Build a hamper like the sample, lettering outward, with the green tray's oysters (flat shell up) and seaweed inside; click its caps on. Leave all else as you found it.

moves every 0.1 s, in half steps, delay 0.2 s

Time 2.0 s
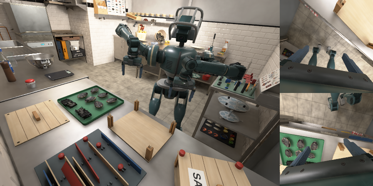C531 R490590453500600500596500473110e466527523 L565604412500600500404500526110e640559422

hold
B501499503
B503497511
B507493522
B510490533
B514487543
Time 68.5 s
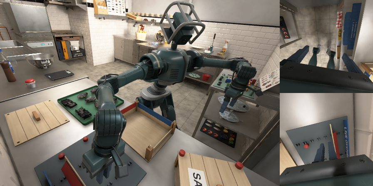C531 R473615300488599489435484426014e470574379 L628604393500600500417500444110e669559456

R498518490
hold
hold
R500498500498500500500
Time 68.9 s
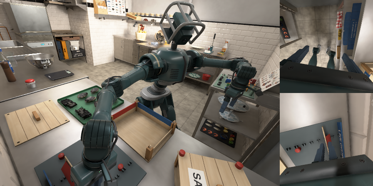C531 R471618297487598488435483426014e473574378 L628604393500600500417500444110e669559456

hold
hold
hold
R500514500
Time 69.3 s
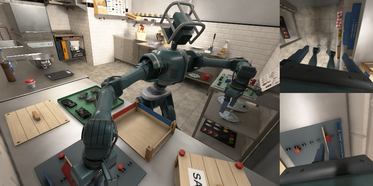C531 R471618297487598487435482426014e472574378 L628604393500600500417500444110e669559456

R498530500
R494542499502500498500
R494544497
R496540497
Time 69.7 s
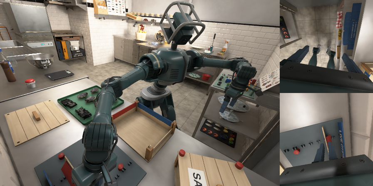C531 R470623297488598488435483426014e472576378 L628604393500600500417500444110e669559456

R496534497
R496530497
R496526497
R498516498
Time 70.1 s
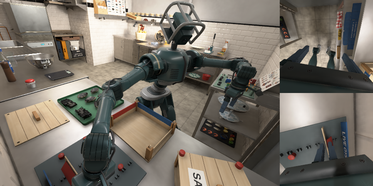C531 R469631296488599488435483426014e473578378 L628604393500600500417500444110e669559456

hold
hold
R502500500502500500486
hold
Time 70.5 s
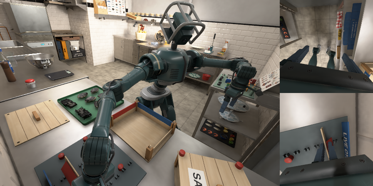C531 R469633296488599488435483426014e473579377 L628604393500600500417500444110e669559456

hold
hold
R502512502502500498500
hold
